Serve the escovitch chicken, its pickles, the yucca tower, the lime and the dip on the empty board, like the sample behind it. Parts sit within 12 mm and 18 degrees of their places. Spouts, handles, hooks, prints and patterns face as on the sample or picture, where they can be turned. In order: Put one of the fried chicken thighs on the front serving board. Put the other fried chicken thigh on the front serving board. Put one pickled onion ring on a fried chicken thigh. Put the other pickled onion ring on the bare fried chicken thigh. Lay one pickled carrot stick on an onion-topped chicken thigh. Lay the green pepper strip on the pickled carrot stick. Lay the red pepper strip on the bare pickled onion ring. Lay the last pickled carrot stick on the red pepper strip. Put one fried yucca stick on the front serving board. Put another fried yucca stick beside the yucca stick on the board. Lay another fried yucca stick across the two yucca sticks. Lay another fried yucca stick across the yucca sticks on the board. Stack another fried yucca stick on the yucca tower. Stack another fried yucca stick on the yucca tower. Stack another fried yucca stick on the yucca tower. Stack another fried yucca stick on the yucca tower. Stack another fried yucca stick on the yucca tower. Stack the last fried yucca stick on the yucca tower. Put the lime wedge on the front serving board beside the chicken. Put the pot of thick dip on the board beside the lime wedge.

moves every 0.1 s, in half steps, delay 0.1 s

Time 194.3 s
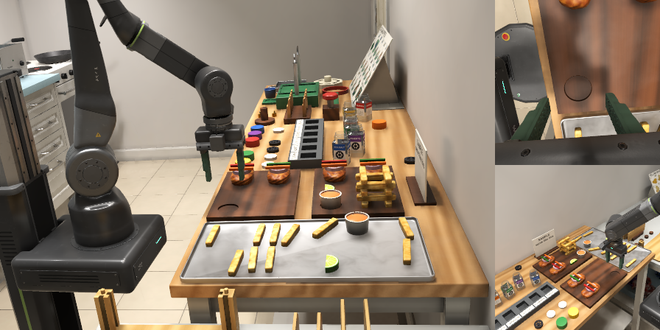C520 R474624562500600500599500485070e411497563

R478522398
R478528400498502499500
R481538410
R484544425
R491542451497502501500
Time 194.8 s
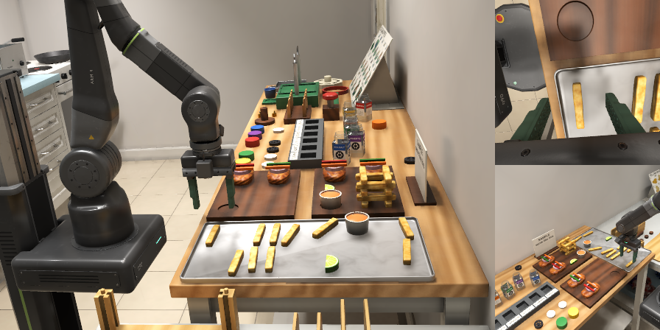C520 R468631537501600501599500483070e419498558

R495532475
R498518493
hold
hold
hold
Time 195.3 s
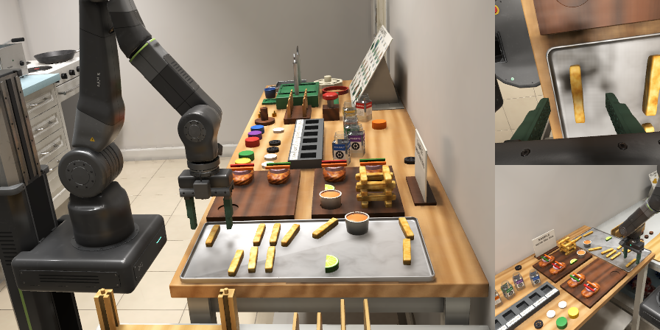C520 R467637532500600500598500482070e425500556

hold
hold
R499500502
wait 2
R500500500
hold
R500500500500500500460
R499502502500500500460
